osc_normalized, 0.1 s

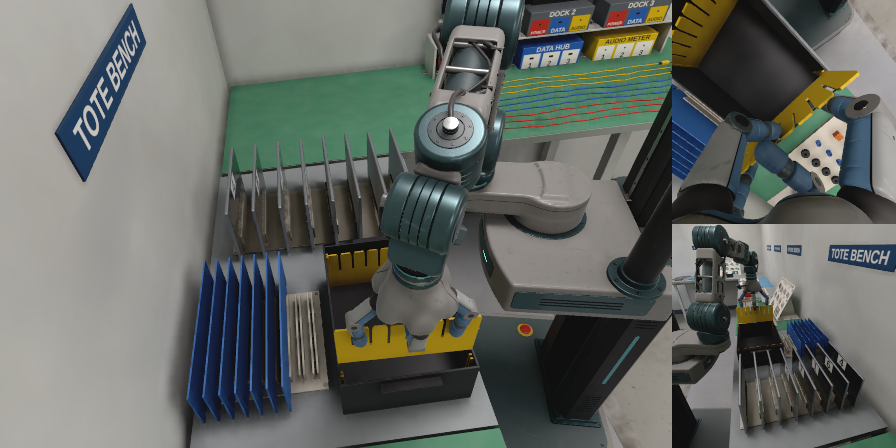R 326 347 210, 2 -8 -100, -20 98 -8, 0, tips 0 -16 153, 68 0 157, 0 -23 110, -69 0 158. Base. Camera 347 710 795, 13 -70 -70, -99 -12 -7

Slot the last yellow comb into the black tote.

[-0.004, 0.002, -0.003, 0.000, 0.000, 0.000, 1.00, 0.000, 0.000, 0.000, 0.000, 0.000, 0.000, 0.000, 0.000, 0.000, 0.000, 0.000, 0.000, 0.000, 0.000, 0.000]
